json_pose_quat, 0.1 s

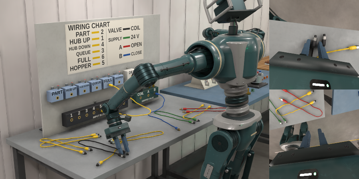R 299 -308 275, -26 0 -96, 1 -100 0, 27. L 252 531 15, -47 5 -88, 11 99 0, 26. Base. Camera -848 1623 723, 66 -70 -26, -73 -68 -1
{"right": {"position": [0.299, -0.308, 0.275], "rotation": [0.001, -0.991, -0.006, 0.133], "gripper": 0.027}, "left": {"position": [0.252, 0.531, 0.015], "rotation": [0.244, -0.052, -0.968, -0.013], "gripper": 0.026}, "base": [0.000, 0.000, 0.000]}

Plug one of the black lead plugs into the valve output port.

{"right": {"position": [0.300, -0.308, 0.275]}, "left": {"position": [0.252, 0.531, 0.013], "rotation": [0.244, -0.048, -0.969, -0.013], "gripper": 0.002}}
